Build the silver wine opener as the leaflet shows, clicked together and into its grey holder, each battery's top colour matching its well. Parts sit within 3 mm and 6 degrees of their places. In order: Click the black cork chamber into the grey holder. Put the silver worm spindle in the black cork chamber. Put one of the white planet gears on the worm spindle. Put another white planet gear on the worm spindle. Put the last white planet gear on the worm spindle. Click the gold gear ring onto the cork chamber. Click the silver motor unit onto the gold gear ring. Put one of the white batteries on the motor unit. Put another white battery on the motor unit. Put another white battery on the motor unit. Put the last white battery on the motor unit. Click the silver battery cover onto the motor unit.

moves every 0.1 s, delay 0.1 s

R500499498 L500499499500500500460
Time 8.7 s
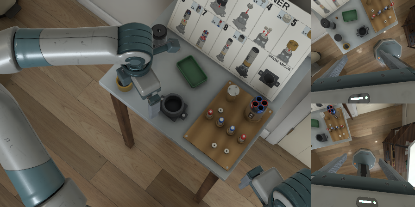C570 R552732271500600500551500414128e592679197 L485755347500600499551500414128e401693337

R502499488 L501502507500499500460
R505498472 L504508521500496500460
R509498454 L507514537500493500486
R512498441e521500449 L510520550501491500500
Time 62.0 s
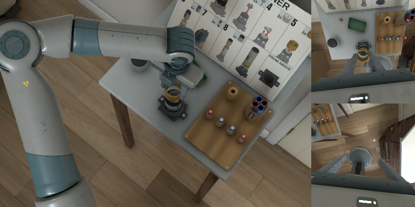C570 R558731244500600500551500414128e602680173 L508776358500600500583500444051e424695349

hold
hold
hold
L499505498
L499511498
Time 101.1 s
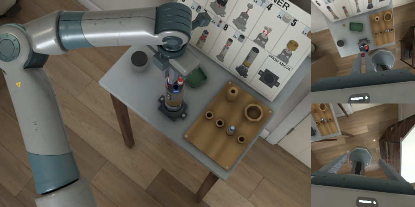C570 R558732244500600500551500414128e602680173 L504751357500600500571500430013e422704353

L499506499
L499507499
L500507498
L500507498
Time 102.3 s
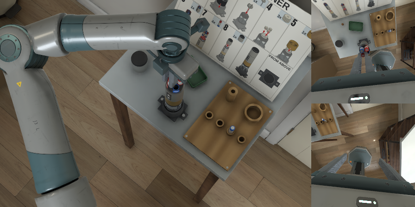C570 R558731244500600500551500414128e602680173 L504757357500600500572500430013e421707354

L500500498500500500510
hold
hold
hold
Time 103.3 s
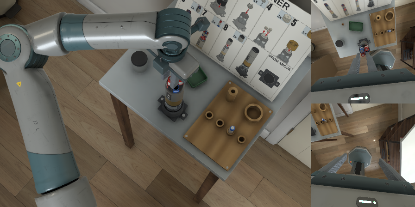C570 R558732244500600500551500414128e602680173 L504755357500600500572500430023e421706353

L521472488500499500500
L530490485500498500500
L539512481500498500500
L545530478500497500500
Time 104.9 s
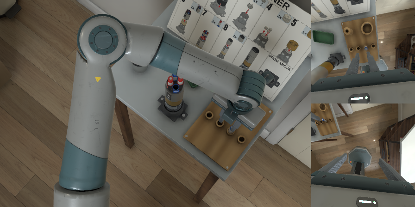C570 R558732244500600500551500414128e601680173 L547790338499600500577501436030e468695353

L505509496
L502503498
hold
hold
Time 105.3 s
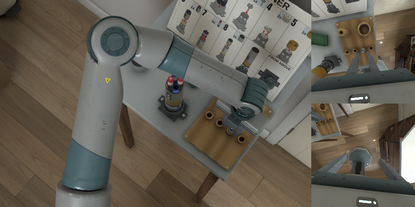C570 R558731244500600500551500414128e601680173 L549795336500600500577500436030e472696353

hold
hold
L500508499
L499517499e508511504
L499522499e509512504
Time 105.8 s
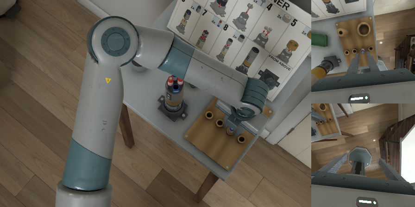C570 R558731244500600500551500414128e601680173 L550796336501600500577500436030e472697353

L499520499e508512504
L500513499e507508502
L500506498500500500500e505505501
Le504503500
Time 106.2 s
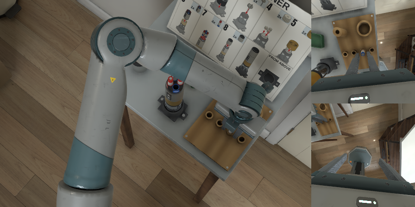C570 R558732244500600500551500414128e601680173 L550802336500600500577500437030e474700355

hold
L499499499500500500470
hold
hold
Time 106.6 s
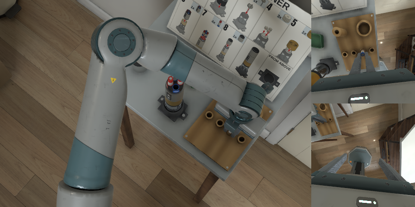C570 R558732244500600500551500414128e601680173 L550802336500600500577500437013e474700355

hold
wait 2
L500484498
L499469499500499500500
L496450500500497500500
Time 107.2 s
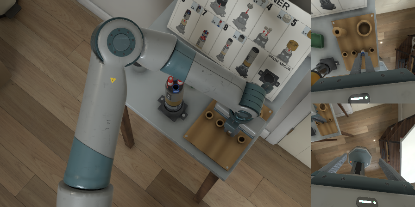C570 R558732244500600500551500414128e601680173 L550802336500600500577500437013e473700355

L491438501500495500500
L486431504500492500500e474477492
L481429506500489501500e470477492
L476430508500486501500e468480492
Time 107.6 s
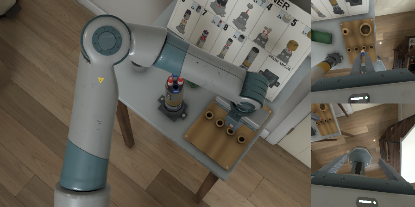C570 R558732244500600500551500414128e601680173 L548786337501600500580499440013e467693352

L472432509500484501500e466480491
L467434511500482501500e463483491
L464436512500480501500e462485491
L460439514500477501500e461488491
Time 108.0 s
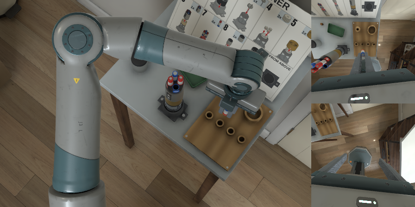C570 R558732244500600500551500414128e601680173 L540765340501600500588499453013e456687350

L458444515500476501500
L457450515501475501500
L456458515501475501500
L456468516501475501500
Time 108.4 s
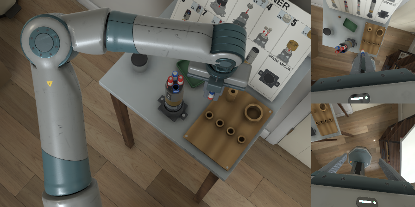C570 R558732244500600500551500414128e601680173 L528747345500600500597499476013e443684347

L457479516500475501500
L461496514500479501500
L466512512500484501500e472522507
L476524508500490501500e479525510
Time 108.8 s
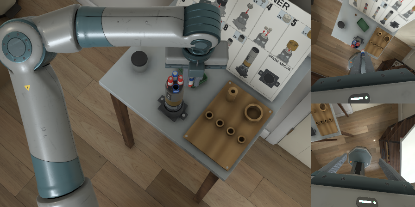C570 R558731244500600500551500414128e602680173 L515740350500600500600500501013e431685346

L484529505
L492525501
L496518500
L498510499
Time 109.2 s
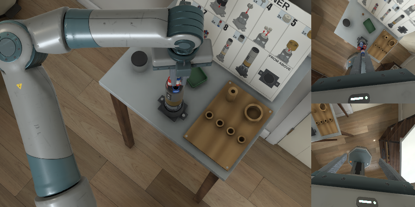C570 R558732244500600500551500414128e602680173 L509747353499600500599501510013e425692348

L499506499
hold
hold
hold
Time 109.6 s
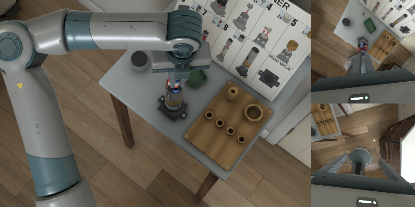C570 R558732244500600500551500414128e602680173 L508750353499600500599501510013e425694349

L500499498
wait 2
L499500498
L499502498501500499500
L499504499
L500505499
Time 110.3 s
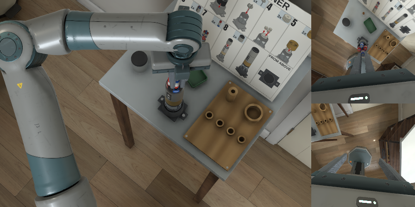C570 R558732244500600500551500414128e602680173 L508751353499600500599501510013e424694349

L500505499
L500506498
L499506498
L499507498
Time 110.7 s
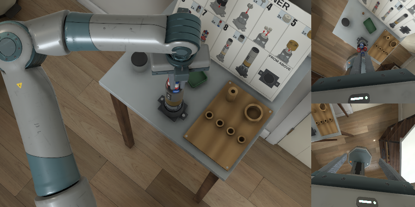C570 R558732244500600500551500414128e602680173 L509753353500600500599500510013e424695350

L499507499
L500507499
L500506499
L500506498
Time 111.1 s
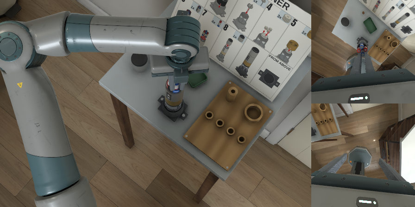C570 R558732244500600500551500414128e602680173 L508755353500600501599500510013e424696350

L500505498
hold
hold
hold
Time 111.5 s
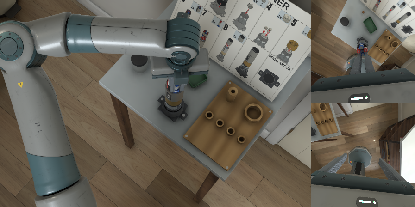C570 R558732244500600500551500414128e602680173 L509757353500600500599500510013e424697350

L499500499500500500510
hold
hold
hold
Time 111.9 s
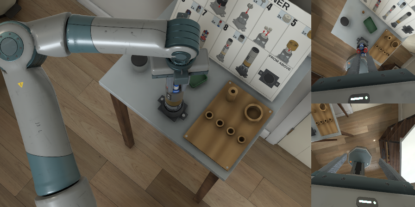C570 R558732244500600500551500414128e602680173 L508758353500600500599500510023e424697350

hold
hold
L500483498
L499468500
L496456504e502485493
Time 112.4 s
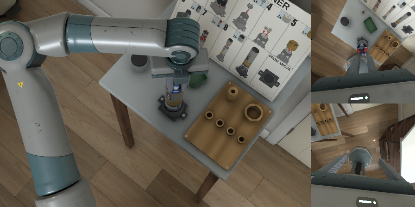C570 R558732244500600500551500414128e602680173 L508756353500600500599500510023e424697350

L491456511500500500540
L484471521500500500540
L478490531500500500534
L473513539
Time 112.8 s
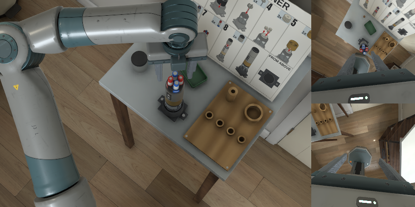C570 R558731244500600500551500414128e602680173 L506744357500600500599500510074e423694348

L469531544
L468544546
L469552545e480554512
L471557542e483556511
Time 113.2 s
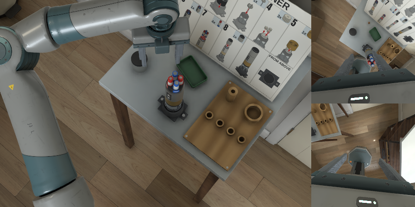C570 R558732244500600500551500414128e602680173 L497753370501600500599499510074e417704351

L472560540
L473562538
L475563536
L477562532
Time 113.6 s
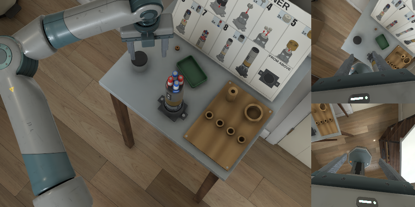C570 R558732244500600500551500414128e602680173 L488772383501600499599499510074e411722354

L480559528
L485550521
L489540514
L493526507
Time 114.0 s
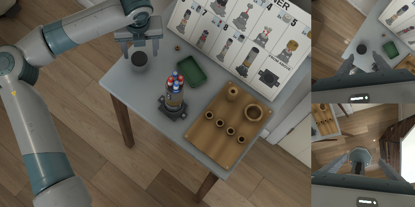C570 R558731244500600500551500414128e602680173 L483790392500600499599500510074e408736354

L496515503
hold
hold
hold
